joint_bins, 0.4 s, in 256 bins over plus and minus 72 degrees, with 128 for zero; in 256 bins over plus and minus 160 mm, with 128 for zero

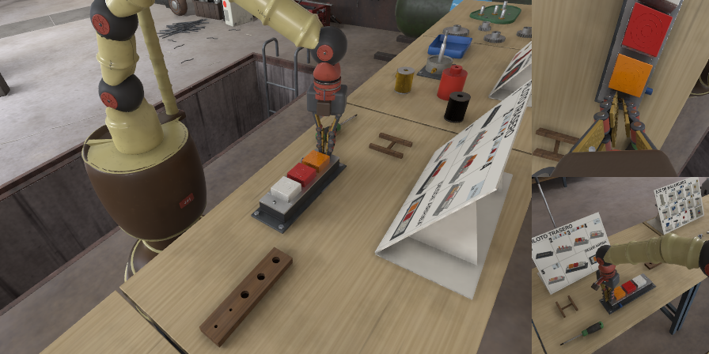R joints -20 18 25 79 0 57 90, 623 211 64, 1 0 -100, -94 -34 -1, 8. Torso joints 73. Base. Camera 1005 -461 628, -51 56 -65, 78 62 -8

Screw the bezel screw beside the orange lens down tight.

128 129 128 127 128 129 182 26 128 128 128 128
